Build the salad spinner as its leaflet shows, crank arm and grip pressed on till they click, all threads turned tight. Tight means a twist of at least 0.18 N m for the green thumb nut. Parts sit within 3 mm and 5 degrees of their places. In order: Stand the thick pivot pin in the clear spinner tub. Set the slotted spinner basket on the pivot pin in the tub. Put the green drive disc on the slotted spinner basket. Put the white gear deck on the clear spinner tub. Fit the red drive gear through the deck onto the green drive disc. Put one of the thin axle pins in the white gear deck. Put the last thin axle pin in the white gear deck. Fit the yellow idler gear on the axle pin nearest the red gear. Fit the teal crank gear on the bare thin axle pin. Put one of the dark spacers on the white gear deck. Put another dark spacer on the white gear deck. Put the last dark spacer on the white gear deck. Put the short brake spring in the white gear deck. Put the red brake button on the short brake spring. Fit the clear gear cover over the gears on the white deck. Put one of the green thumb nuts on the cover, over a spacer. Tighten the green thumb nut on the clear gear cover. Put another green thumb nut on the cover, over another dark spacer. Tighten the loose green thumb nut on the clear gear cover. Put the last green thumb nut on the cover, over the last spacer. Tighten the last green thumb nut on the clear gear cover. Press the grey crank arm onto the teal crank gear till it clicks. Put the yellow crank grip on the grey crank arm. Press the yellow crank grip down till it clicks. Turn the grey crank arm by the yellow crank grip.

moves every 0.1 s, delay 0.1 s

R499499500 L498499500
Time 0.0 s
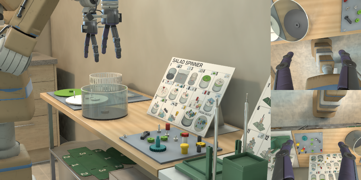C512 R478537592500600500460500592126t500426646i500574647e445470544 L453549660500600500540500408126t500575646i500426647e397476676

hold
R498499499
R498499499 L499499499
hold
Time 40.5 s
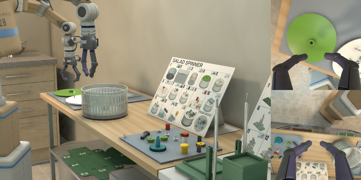C512 R454561628499600500446499584022t500481646i500519646e411476598 L406603808500600500585500448042t500529630i500471631e364496810

L497498510
L498498503501499500500
hold
hold
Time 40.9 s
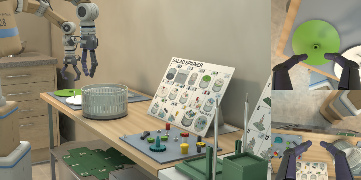C512 R454561628499600500446499584022t500481646i500519646e411476598 L405603812500600500587500451042t500529630i500471631e364496810

hold
hold
L499512499
L499525499
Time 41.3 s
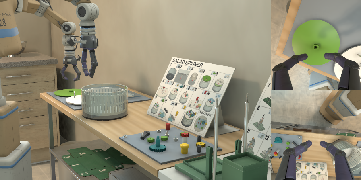C512 R454561628499600500446499584022t500481646i500519646e411476598 L405605812500600500587500451042t500529630i500471631e365497810

L499531499
L499531499
L499524499500500499500
L498515499
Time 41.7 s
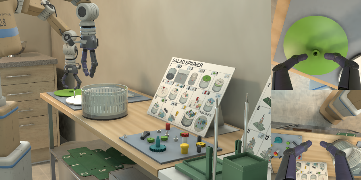C512 R454561628499600500446499584022t500481646i500519646e411476598 L405618812499600500587500451042t500529630i500471631e373502807

L498506499
hold
hold
Lt500494500i500505500
hold
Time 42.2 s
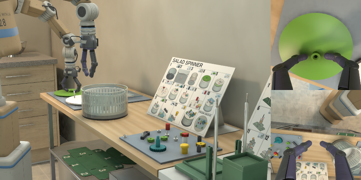C512 R454561628499600500446499584022t500481646i500519646e411476598 L405620812500600500587500451042t500529630i500471630e374503807

hold
Lt500497500i500505500
Li500505500
Li500505500
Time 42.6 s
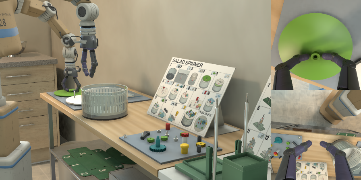C512 R454561628499600500446499584022t500481646i500519646e411476598 L405620812500600500587500451030t500523630i500477630e374503807

Lt500498500i500505500
Lt500497500i500505500
Lt500496500i500500501
Lt500496500i500499500
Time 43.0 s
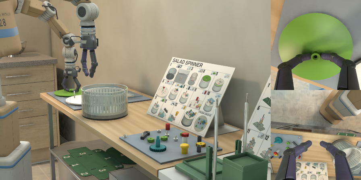C512 R454561628499600500446499584022t500481646i500519646e411476598 L405620812500600500587500451022t500521630i500482631e374503807

Lt500496500
Lt500499498i500507497
Lt500496497i500513494
Lt500494495i500518491
L499497499t500492496i500514493
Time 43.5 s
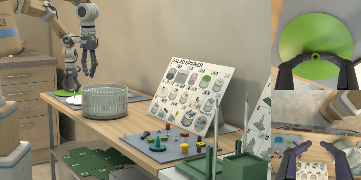C512 R454561628499600500446499584022t500481646i500519646e411476598 L405620812500600500587500451018t500519629i500484630e374503807

L499490499t500491496i500514493
L499483499
L499480499
L499482499t500491495
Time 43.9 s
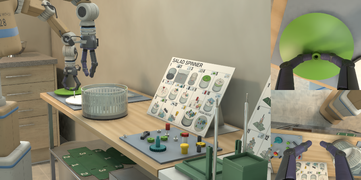C512 R454561628499600500446499584022t500481646i500519646e411476598 L405616812500600500587500451017t500518630i500484630e371501808

L499487499
hold
hold
hold
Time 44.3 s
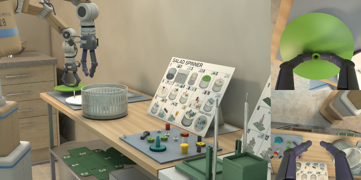C512 R454561628499600500446499584022t500481646i500519646e411476598 L405612812500600500587500451017t500518629i500484630e369500809

hold
L507486489500505500500
L517474478500510500500
L527466465500515500500
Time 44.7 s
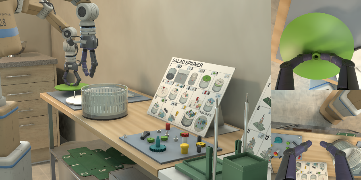C512 R454561628499600500446499584022t500481646i500519646e411476598 L409608808500600500583500445017t500518629i500484630e370498809

L534465455501518501500
L539468448501520501500e541492485
L540474445500519501500
L538478443500519500500
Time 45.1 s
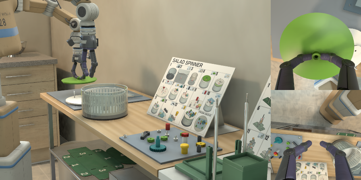C512 R454561628499600500446499584022t500481646i500519646e411476598 L424595788499600501566501425017t500518629i500484630e383495803

L536479441500519500500
L535479439500520500500
L533480439500519501500
L531484438500519501500
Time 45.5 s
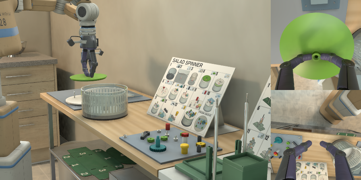C512 R454561628499600500446499584022t500481646i500519646e411476598 L440588763499600502542502409017t500518629i500484630e402493790

L529487435500519500500e541492448
L526491433500520500500
L524494434500519500500
L523496432500519500500
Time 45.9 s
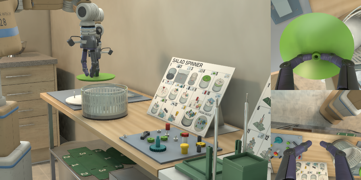C512 R454561628499600500446499584022t500481646i500519646e411476598 L452584736499600502515502401017t500518629i500484630e417491767

L521498434500519500500
L519500437499519500500
L517503445499516500500
L511508463500511500500
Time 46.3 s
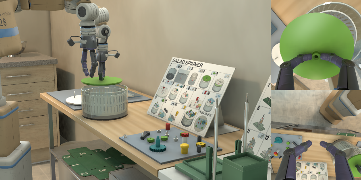C512 R454561628499600500446499584022t500481646i500519646e411476598 L461585710498600502489502401017t500518629i500484630e423493738

L506512480500505499500
L501514492
L499514498
L498509500
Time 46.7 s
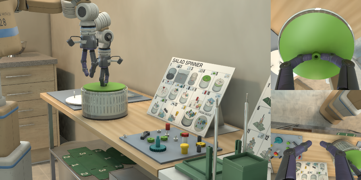C512 R454561628499600500446499584022t500481646i500519646e411476598 L463591704498600502484502401017t500518629i500484630e422498729

hold
L498498501
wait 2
L497499502
L497500503
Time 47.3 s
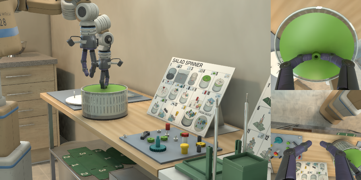C512 R454561628499600500446499584022t500481646i500519646e411476598 L463592704498600502484502401017t500518629i500484630e422498729

L497504503
L497507501
L497505500
hold
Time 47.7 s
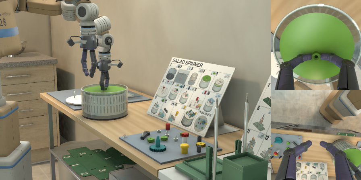C512 R454561628499600500446499584022t500481646i500519646e411476598 L463595705498600502484502401017t500518629i500484630e421500728

hold
hold
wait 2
L496498502
hold
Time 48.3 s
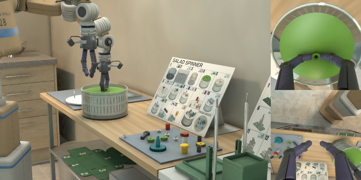C512 R454561628499600500446499584022t500481646i500519646e411476598 L463595705498600502484502401017t500518629i500484630e421500729

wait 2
Lt500496498i500508496
Lt500500499i500501500
Lt500502500i500498500
Lt500504500i500496500
Lt500509501i500490500
Lt500508500i500490500
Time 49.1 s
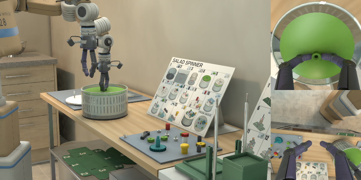C512 R454561628499600500446499584022t500481646i500519646e411476598 L463595705498600502484502401026t500523630i500480631e421500729

Lt500504500i500493500
hold
hold
hold
L497490500i500501500
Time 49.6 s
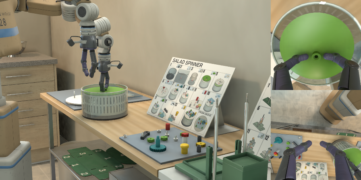C512 R454561628499600500446499584022t500481646i500519646e411476598 L463595705498600502484502401037t500527630i500473631e421500729

L497476500
L494470510500499500500t500497500i500502499
L487475525500497500500t500494499i500507498
L480485541500495500500t500498500i500503499
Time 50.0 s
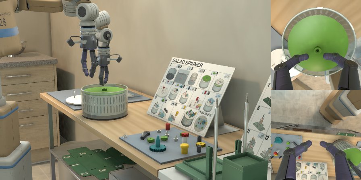C512 R454561628499600500446499584022t500481646i500519646e411476598 L461586709499600502486502401032t500525630i500476630e423493739

L476493553499494500500t500496498i500508497
L474500557499494500500t500501500i500501500
L472506559499493500500t500497499i500507498
L471512556500493500500t500501502i500496503
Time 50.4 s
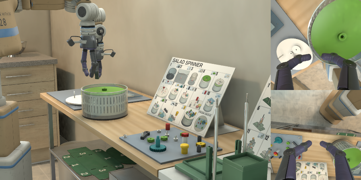C512 R454561628499600500446499584022t500481646i500519646e411476598 L451586733500600501495501400025t500522629i500481628e417491766

L471517552500493501500t500501501i500496502
L470523551500493501500
L471527548500493500500
L474526540500494499500
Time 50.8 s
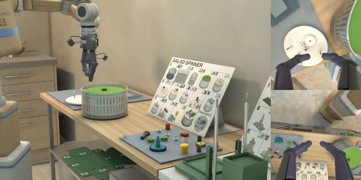C512 R454561628499600500446499584022t500481646i500519646e411476598 L439595754500600501506501400029t500523630i500477630e406496785

L480520529500496499500
L488512518500498500500
L495503506500499500500
hold
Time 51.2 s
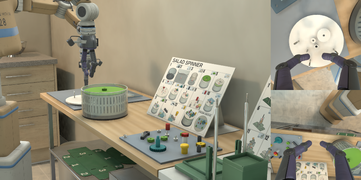C512 R454561628499600500446499584022t500481646i500519646e411476598 L434602763500600500510500400030t500523630i500477630e400499790

hold
hold
hold
hold
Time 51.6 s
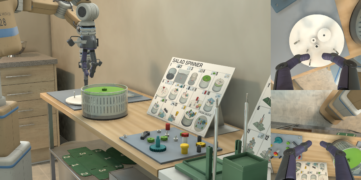C512 R454561628499600500446499584022t500481646i500519646e411476598 L434602763500600500510500400030t500523630i500477630e400499791

L500499498
L501499497
hold
hold
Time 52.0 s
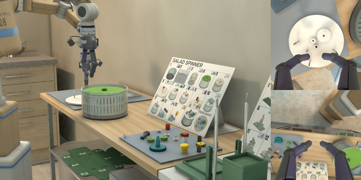C512 R454561628499600500446499584022t500481646i500519646e411476598 L434602763500600500510500400030t500523630i500477630e401499790

hold
L498511499
L498525499
L499533499
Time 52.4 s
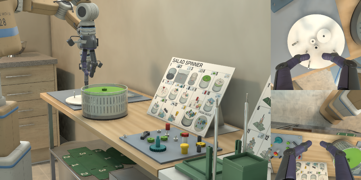C512 R454561628499600500446499584022t500481646i500519646e411476598 L434607763500600500510500401030t500523630i500477630e402502788

L499532499
L498524499
L498516499
hold
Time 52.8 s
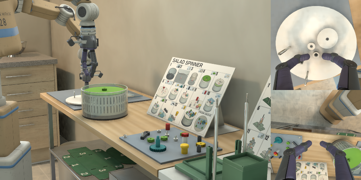C512 R454561628499600500446499584022t500481646i500519646e411476598 L434619763500600500510500400030t500523630i500477630e403509785

L499500499
hold
Lt500494501i500504501
hold
Li500504501
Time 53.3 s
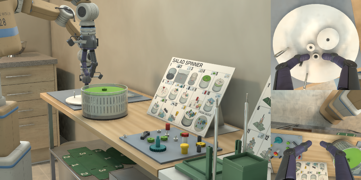C512 R454561628499600500446499584022t500481646i500519646e411476598 L434619762500600500510500400026t500521630i500479630e403509785

Lt500497500i500505500
Li500505500
Li500505500
Lt500498500i500505500
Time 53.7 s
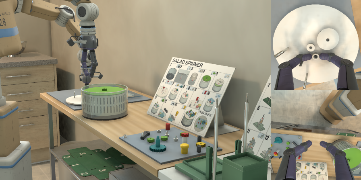C512 R454561628499600500446499584022t500481646i500519646e411476598 L434619762500600500510500400016t500516630i500484630e403509785

Lt500497500i500499500
Lt500498498i500506497
Lt500489493i500519488
L498499500t500482487i500530477
Lt500480485i500531474
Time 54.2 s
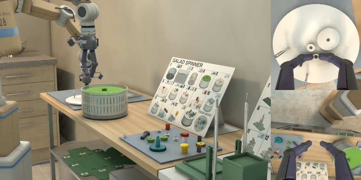C512 R454561628499600500446499584022t500481646i500519646e411476598 L434619763500600500510500400011t500514629i500487629e403509785

L498497499t500478485i500532474
L499491499
L499483499i500533473
L499479499t500479483i500533471
L499480499
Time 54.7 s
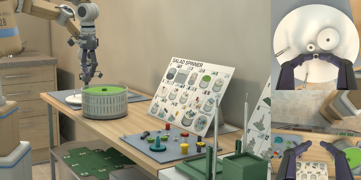C512 R454561628499600500446499584022t500481646i500519646e411476598 L434615763500600500510500400011t500514630i500486631e403506787

L499487499
hold
hold
hold
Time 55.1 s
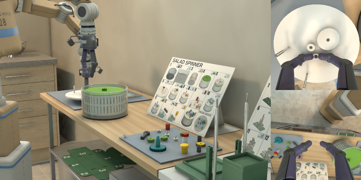C512 R454561628499600500446499584022t500481646i500519646e411476598 L434612763500600500510500400011t500514629i500486631e402505787

L498484499
L498471499e498483506
L499463499e497479507
L500462498e498480505
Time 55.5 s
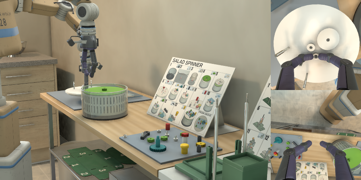C512 R454561628499600500446499584022t500481646i500519646e411476598 L434603762500600500510500400011t500514629i500486631e401499790

L504458493e501479501
L509456484500498501500e509480493
L517461467500497501500e521482478
L524472451501496501500
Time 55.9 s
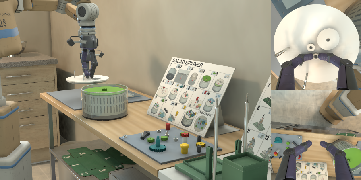C512 R454561628499600500446499584022t500481646i500519646e411476598 L438587756500600500512500401011t500514629i500486631e404491788

L528484440501496500500
L528493437500496500500
L527497438500496500500
L526498439500496500500e525500433
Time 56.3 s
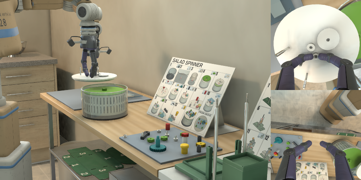C512 R454561628499600500446499584022t500481646i500519646e411476598 L451583731499600501518501402011t500514629i500486631e418490765

L527498438500496500500e520499426
L526499442501496499500
L519506454501497499500
L511509471500498499500
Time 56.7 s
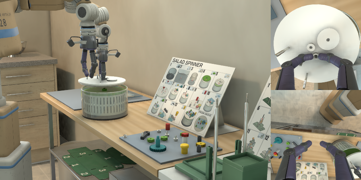C512 R454561628499600500446499584022t500481646i500519646e411476598 L461584707498600502524502403011t500514629i500486631e423492736

L504508488
hold
hold
hold
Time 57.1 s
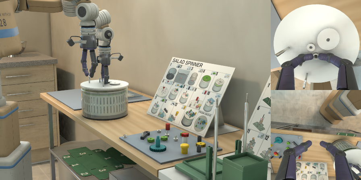C512 R454561628499600500446499584022t500481646i500519646e411476598 L463587704498600502524502403011t500514629i500486631e422495731

hold
hold
L496498501
L496498502
hold
